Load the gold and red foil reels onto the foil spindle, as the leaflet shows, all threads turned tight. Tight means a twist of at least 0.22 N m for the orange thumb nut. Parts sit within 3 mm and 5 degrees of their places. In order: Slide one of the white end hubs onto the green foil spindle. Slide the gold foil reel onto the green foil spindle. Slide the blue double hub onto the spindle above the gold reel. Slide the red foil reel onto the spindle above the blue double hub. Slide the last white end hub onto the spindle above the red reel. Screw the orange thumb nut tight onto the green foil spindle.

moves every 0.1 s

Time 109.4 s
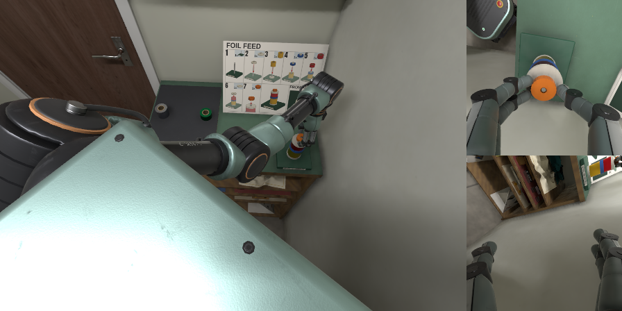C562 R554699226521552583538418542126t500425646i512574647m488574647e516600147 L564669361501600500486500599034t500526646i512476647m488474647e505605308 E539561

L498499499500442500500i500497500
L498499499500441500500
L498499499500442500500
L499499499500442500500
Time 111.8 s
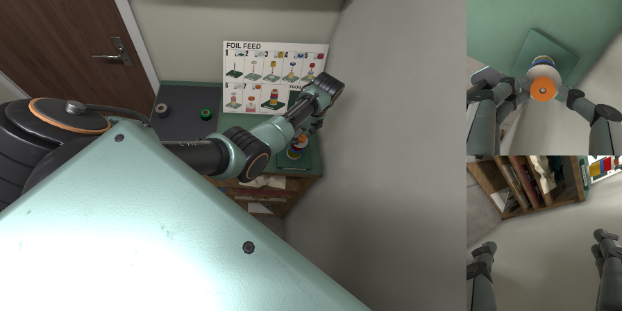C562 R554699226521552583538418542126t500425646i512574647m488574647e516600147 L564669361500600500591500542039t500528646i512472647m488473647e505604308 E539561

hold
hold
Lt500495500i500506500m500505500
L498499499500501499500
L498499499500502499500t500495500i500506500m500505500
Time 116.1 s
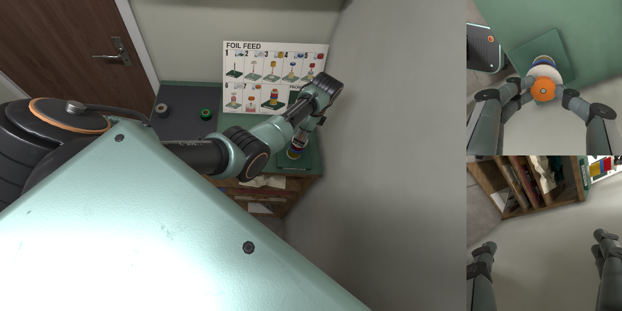C562 R554699226521552583538418542126t500425646i512574647m488574647e516600147 L564669361500600500552500585025t500522646i512480647m488479647e505605308 E539561

L499498499500482500500t500503500i500497500m500497500
L499499500500465500500t500503500i500496500m500496500
L499499500500450500500t500505500i500493500m500494500
L499499499500444500500i500494500m500496500
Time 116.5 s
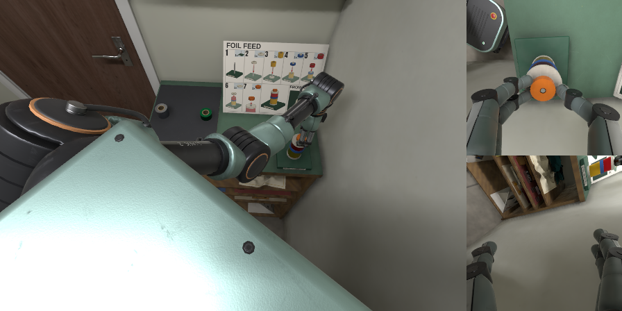C562 R554699226521552583538418542126t500425646i512574647m488574647e516600147 L564669361500600501506499600034t500526646i512476647m488475647e505605308 E539561

L499499499500443499500i500496500
L498499499500442499500i500499500
L498500499500442500500
L498499499500443500500
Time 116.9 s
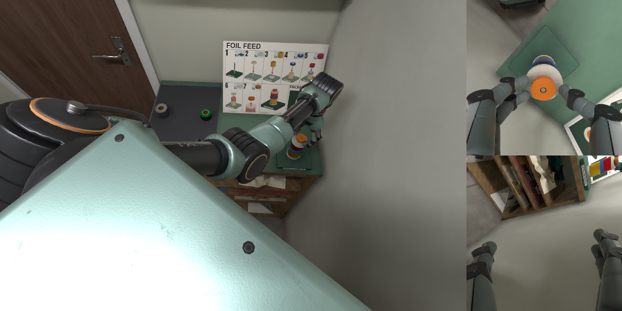C562 R554699226521552583538418542126t500425646i512574647m488574647e516600147 L564669361500600501430500571039t500529646i512472647m488473647e505605307 E539561

L499499499500441499500
L499499498500442499500
L499499498500441500500
L499499499499442500500
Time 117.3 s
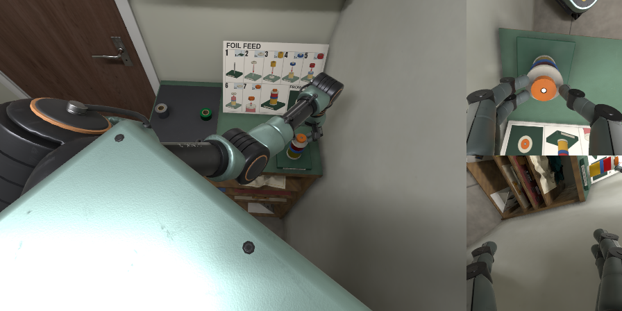C562 R554699226521552583538418542126t500425646i512574647m488574647e516600147 L564669361500600501400500492039t500529646i512472647m488473647e505605307 E539561

L499499499500442499500
L499499499500443499500
L499499499500443500500
L499499499500442500500
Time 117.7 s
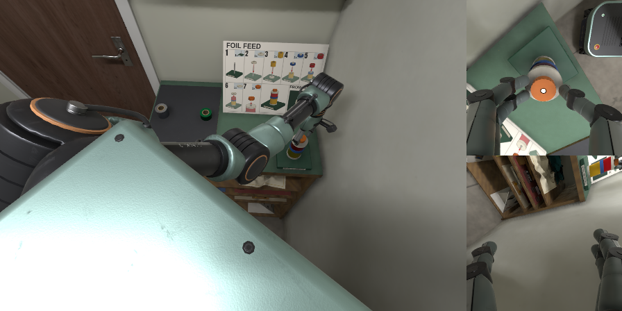C562 R554699226521552583538418542126t500425646i512574647m488574647e516600147 L564669361500600500440500420039t500529646i512472647m488473647e505605307 E539561

L500499499500442500500
L500499499500441499500
L500498500500441499500
L499499499500442500500
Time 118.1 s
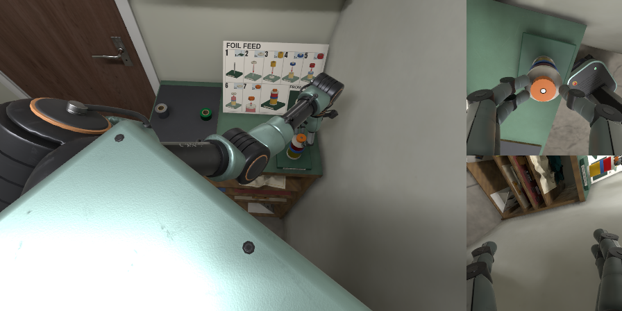C562 R554699226521552583538418542126t500425646i512574647m488574647e516600147 L564669361500600500521500402039t500529646i512472647m488473647e505605307 E539561

L499499500500441500500
L500499500500441500500
L500499500500442500500
L499499500500442499500
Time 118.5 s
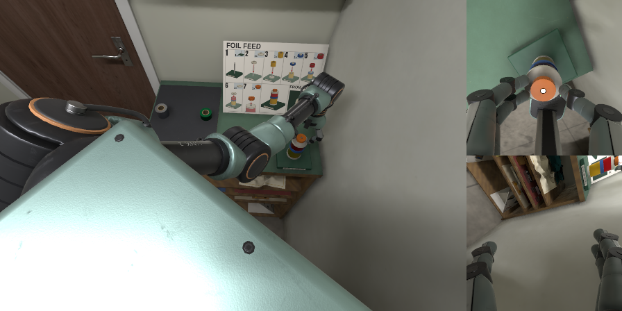C562 R554699226521552583538418542126t500425646i512574647m488574647e516600147 L564669361500600500588500452039t500529646i512472647m488473647e505604308 E539561

L499499500500442499500
L499499500500442500500
L499499500500446500500
L499499499500466500500
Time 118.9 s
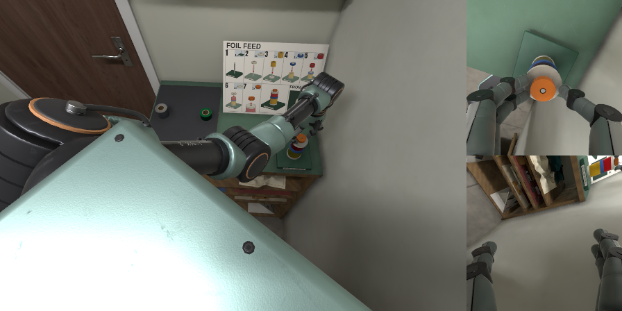C562 R554699226521552583538418542126t500425646i512574647m488574647e516600147 L564669361500600500594500534039t500529646i512472647m488473647e505605308 E539561

L499499499500488500500
L499499499500498500500
hold
Lt500495500i500505500m500506500
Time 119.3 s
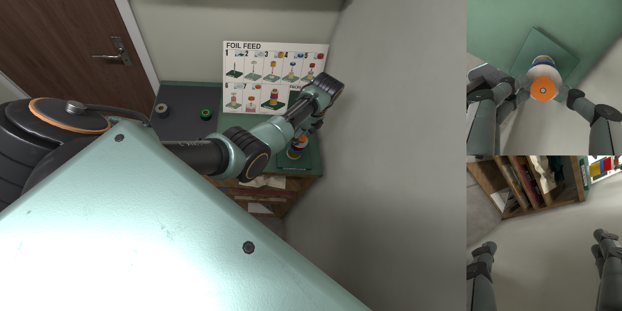C562 R554699226521552583538418542126t500425646i512574647m488574647e516600147 L564669361500600500590500544039t500528646i512472647m488473647e505605308 E539561

Li500506500
L499499499500501500500t500495500i500506500m500506500
L499499500500502500500t500495500i500506500m500507500
L499498500500505500500t500495500i500503499m500507499
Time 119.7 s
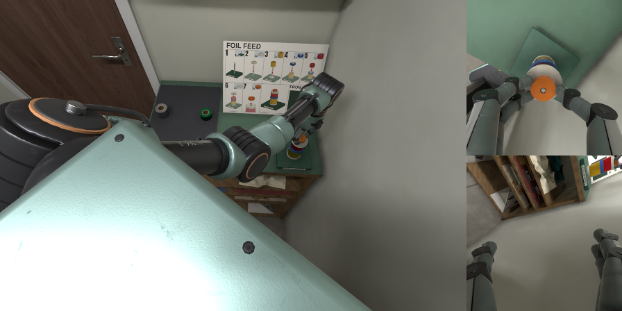C562 R554699226521552583538418542126t500425646i512574647m488574647e516600147 L564669361500600500591500542027t500523646i512478648m488480648e505604308 E539561

L499498500500513500500t500499500m500502499
L499499499500523500500t500493498i500507498m500506498
L499499499500538500500t500487495i500512496m500510496
L499499499500550500500
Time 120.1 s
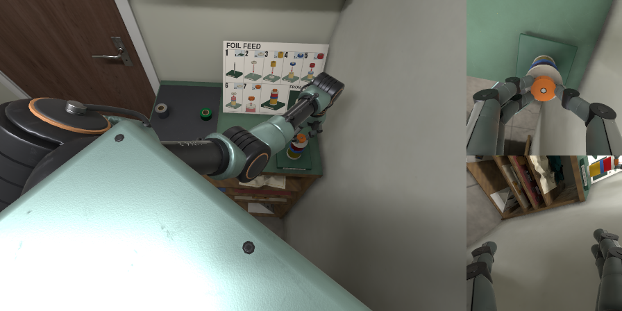C562 R554699226521552583538418542126t500425646i512574647m488574647e516600147 L564669361500600500600500499024t500521646i512479647m488481647e505605308 E539561

L499498499500557500500t500487495m500511496
L499498499500557499500t500486495i500512497
L499498499500558499500m500512496
L499498499500557500500t500484494i500514496m500513496
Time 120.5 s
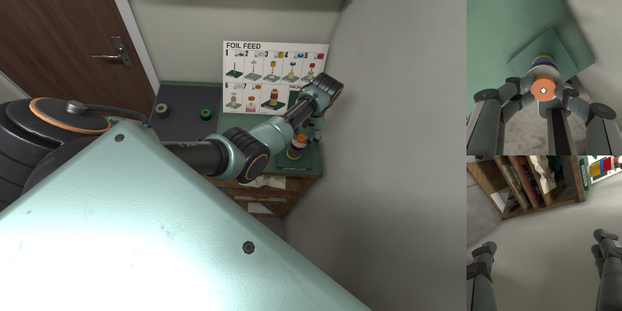C562 R554699226521552583538418542126t500425646i512574647m488574647e516600147 L564669361500600500566500425024t500521645i512480647m488481647e505605307 E539561

L499498499500556500500t500483493i500514495m500514495
L499498499500557500500i500515495
L499498499500557500500
L499498499500558500500
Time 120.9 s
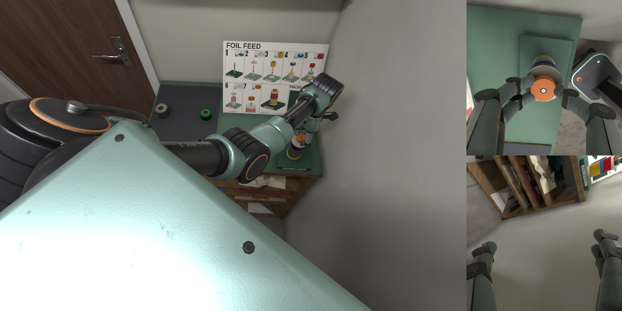C562 R554699226521552583538418542126t500425646i512574647m488574647e516600147 L564669360500600500488500401023t500521645i512480647m488481647e505605307 E539561

L499498499500558500500
L499498499500558500500
L499498499500557500500
L499498500500558500500
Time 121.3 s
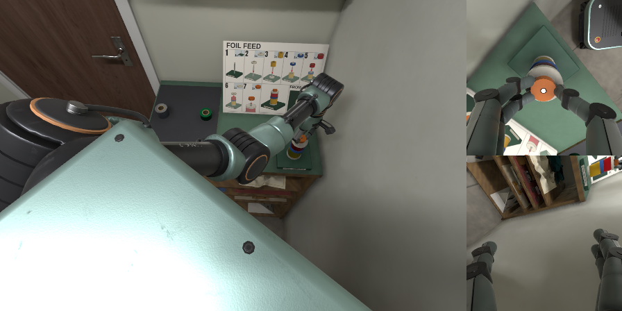C562 R554699226521552583538418542126t500425646i512574647m488574647e516600147 L564669361500600500418500443023t500521645i512480647m488481647e505605307 E539561

L499498500500557500500
L499498500500558500500
L499498500500557500500
L499498500500558500500
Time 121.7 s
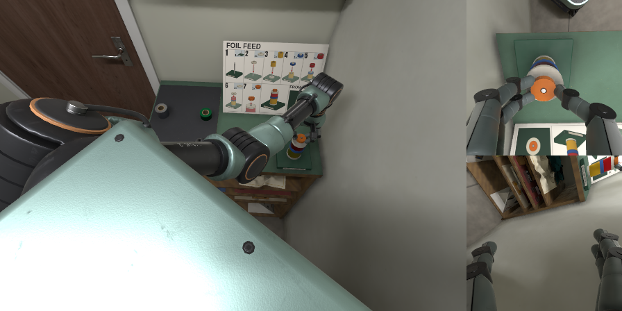C562 R554699226521552583538418542126t500425646i512574647m488574647e516600147 L564670361500600500403500524023t500521645i512480647m488481647e505605307 E539561

L499498500500558500500
L499498500500557500500
L499498500500556500500
L499498500500558500500
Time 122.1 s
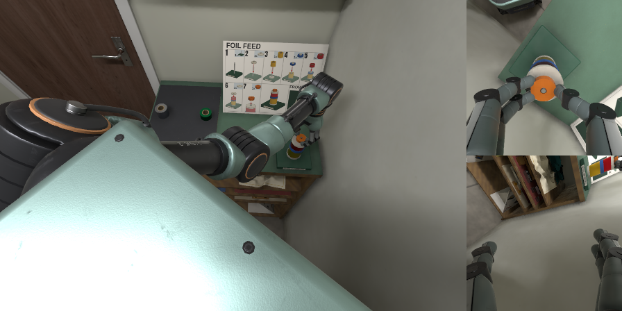C562 R554699226521552583538418542126t500425646i512574647m488574647e516600147 L564670361500600500454500589023t500521645i512480647m488481647e505605308 E539561

L500498499501558500500
L500498499501557500500
L500498499500558500500
L500498500500553500500
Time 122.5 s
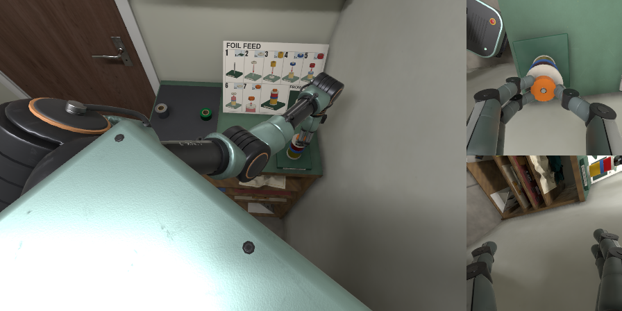C562 R554699226521552583538418542126t500425646i512574647m488574647e516600147 L564670361500600500535500593023t500521645i512480647m488481647e505604308 E539561

L499498500500534500500
L499498500500513500500
hold
hold
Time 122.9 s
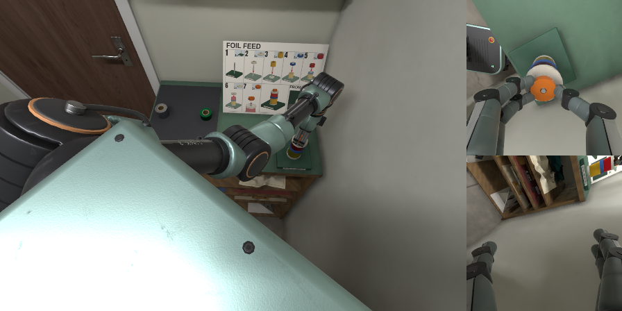C562 R554699226521552583538418542126t500425646i512574647m488574647e516600147 L564670361500600500554501584023t500521645i512480647m488481647e505604308 E539561

L499498500501499499500t500487495i500511496m500511496
L499498499501497499500t500495499i500504499m500504499
L499498500501491500500t500501500i500499500m500499500
L499498500500482500500t500502500i500498500m500498500
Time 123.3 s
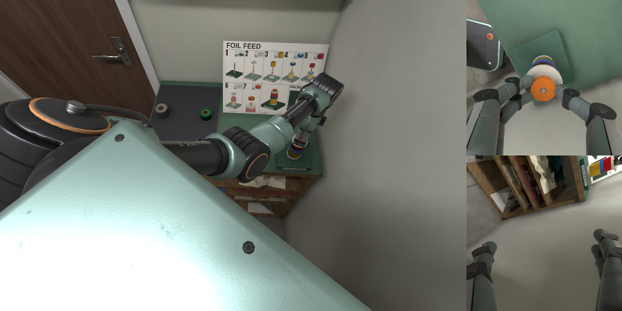C562 R554699226521552583538418542126t500425646i512574647m488574647e516600147 L564669361500600501545500589026t500522646i512478647m488479647e505605308 E539561

L498498500500465499500t500503500i500497500m500497500
L498499499500450499500t500504500i500496500m500497500
L498500499500443500500t500505500i500495500m500493500
L498499499499443500500i500497500m500495500
